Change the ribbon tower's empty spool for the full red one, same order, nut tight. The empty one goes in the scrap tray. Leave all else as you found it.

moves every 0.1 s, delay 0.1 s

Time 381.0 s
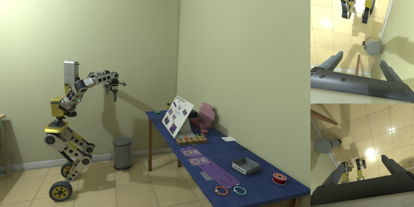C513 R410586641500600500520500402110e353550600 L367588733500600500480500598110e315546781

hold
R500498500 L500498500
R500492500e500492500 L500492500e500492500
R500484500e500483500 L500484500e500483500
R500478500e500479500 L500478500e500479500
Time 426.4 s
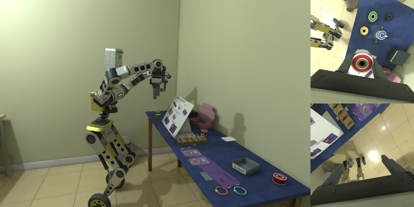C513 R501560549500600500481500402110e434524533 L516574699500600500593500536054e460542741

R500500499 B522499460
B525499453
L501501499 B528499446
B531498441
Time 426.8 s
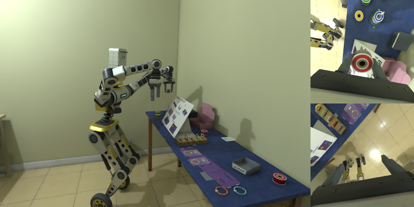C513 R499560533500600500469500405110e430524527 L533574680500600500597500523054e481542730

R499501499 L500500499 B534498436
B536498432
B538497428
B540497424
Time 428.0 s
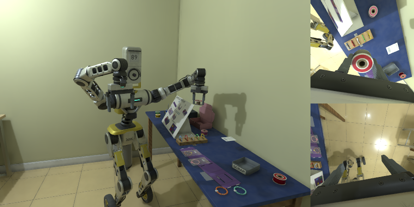C513 R454560465500600500415500448110e397524504 L575574554500600500589500455054e567542628

B539497427
B537498430
B534498435
B532498440
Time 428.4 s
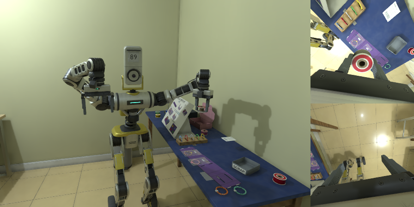C513 R431561451500600500405500468110e384524502 L569574512500600500577500436054e578542584

R500499501 B529498445
B526499451
L501500501 B522499458
B518500465
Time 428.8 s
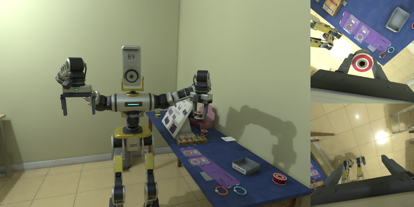C513 R412560445500600500401500484110e374524502 L558574482500600500566500425054e579542550

R501500500 B515500472
B511500480
L500500501 B507500487
L501499502
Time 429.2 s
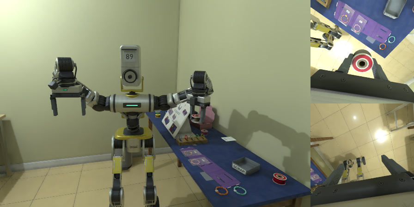C513 R404561442500600500400500491110e370524503 L552574469500600500560500420054e578542533

R501499500 B506500504
B516500516
B528501528
B540501539
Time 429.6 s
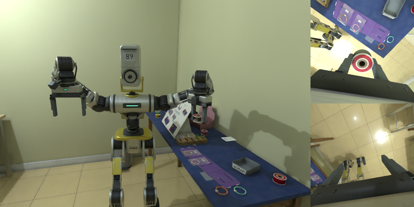C513 R408560437500600500401500489110e371524498 L555573467500600500562500421053e578542531

L501501500 B549502548
R501501499 L501501500500499500500 B556503555
B561503560
R502500500 B564503562
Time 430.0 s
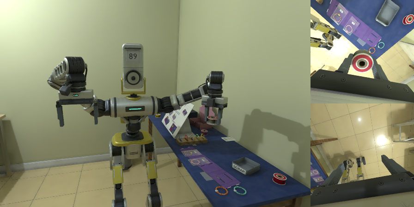C513 R432560408500600500404500474110e384524466 L573574461500600500574500432053e586542528

B563504562
B561504560
B556503556
B549502549
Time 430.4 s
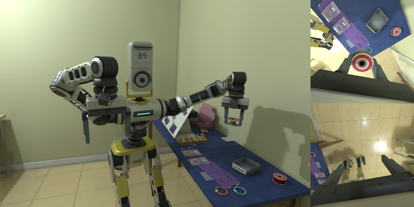C513 R467560378500600500410500456110e410524427 L596574457500600500585500447053e595542526

B540502540
R499499501 B529501530
L499499500 B518501519
R498499501
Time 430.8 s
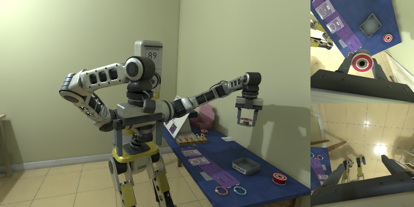C513 R491561364500600500416500446110e431524403 L609574457500600500590500457053e602542525

R497499501
R498499501
hold
R501501499 L501501499
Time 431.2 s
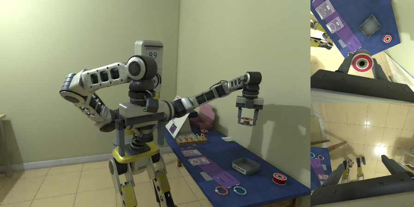C513 R491560364500600500416500446110e432524402 L609573457500600500591500458053e603542525

hold
hold
L504509504500512500500
L508520509500524500500
L511528513500534500500
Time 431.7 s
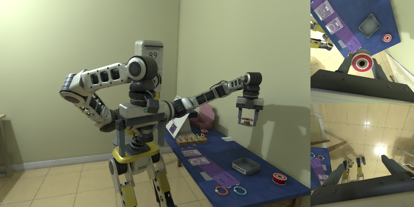C513 R491560364500600500416500446110e432524401 L610575458500600500587500451054e603543526

L513532515500540500500
L514535516500543500500
L514535516500544500500
L514535516500544500500
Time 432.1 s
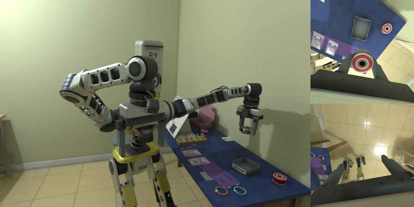C513 R491560364500600500416500446110e432524401 L616589464500600500547500412054e605553533

L513535516500544500500e499516518
L513535516500544500500e498513517
L514534516500544499500
L514535516500544499500
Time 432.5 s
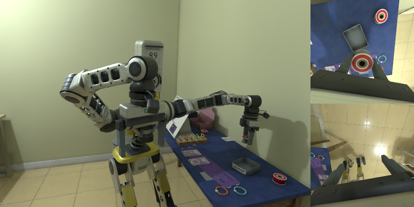C513 R491560364500600500416500446110e433524401 L621605471499600500481500402054e605560541

L514534516500543500500
L512528514500537500500
L509522511500529500500
L505512506500516500500
